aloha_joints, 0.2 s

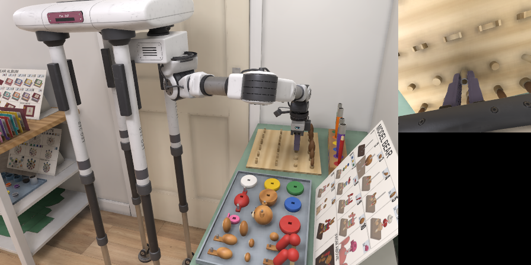R joints 34 99 -106 115 -89 71 -100, 654 158 36, 1 1 -100, 1 100 1, 13. Torso joints 643. Base. Camera 685 -1002 615, -33 85 -41, 94 33 -6
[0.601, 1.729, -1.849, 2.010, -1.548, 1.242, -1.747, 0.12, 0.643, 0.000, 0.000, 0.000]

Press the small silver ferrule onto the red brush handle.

[0.601, 1.729, -1.848, 2.010, -1.548, 1.242, -1.747, 0.00, 0.643, 0.000, 0.000, 0.000]
